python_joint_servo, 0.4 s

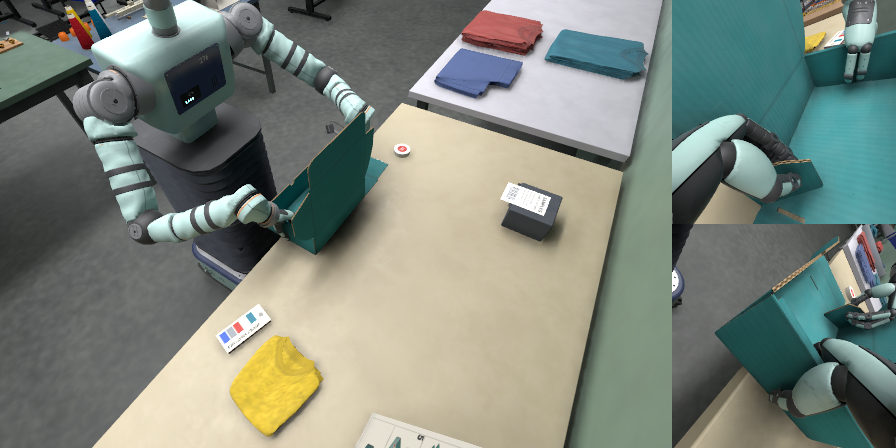R joints 35 31 -21 102 85 -101 -21, 491 -153 800, 21 -17 -96, 9 98 -15, 4, tips 12 38 103, 19 53 104, 3 55 102. L joints 49 34 -33 88 91 -77 22, 536 74 834, -22 -25 -94, -72 70 -1, 5, tips 10 -30 104, 18 -46 105, 4 -50 104. Torso joints 217. Base. Camera 936 -530 1579, -36 49 -79, 84 55 -4
right.servo_j([0.602, 0.541, -0.359, 1.778, 1.491, -1.763, -0.360])
right.gripper.move(0.004)
right.move_thumb(0.012, 0.038, 0.103)
right.move_index(0.019, 0.053, 0.104)
right.move_middle(0.003, 0.055, 0.102)
left.servo_j([0.849, 0.596, -0.574, 1.527, 1.588, -1.340, 0.382])
left.gripper.move(0.005)
left.move_thumb(0.010, -0.030, 0.104)
left.move_index(0.018, -0.046, 0.105)
left.move_middle(0.004, -0.050, 0.104)
torso.move(0.217)
base.move(0.000, 0.000, 0.000)

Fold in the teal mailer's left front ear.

right.servo_j([0.597, 0.533, -0.365, 1.760, 1.474, -1.755, -0.378])
right.gripper.move(0.000)
right.move_thumb(0.017, 0.064, 0.087)
right.move_index(0.017, 0.037, 0.097)
right.move_middle(0.003, 0.052, 0.102)
left.servo_j([0.863, 0.701, -0.528, 1.689, 1.640, -1.378, 0.484])
left.gripper.move(0.014)
left.move_thumb(0.013, -0.026, 0.105)
left.move_index(0.017, -0.049, 0.105)
left.move_middle(0.004, -0.052, 0.105)
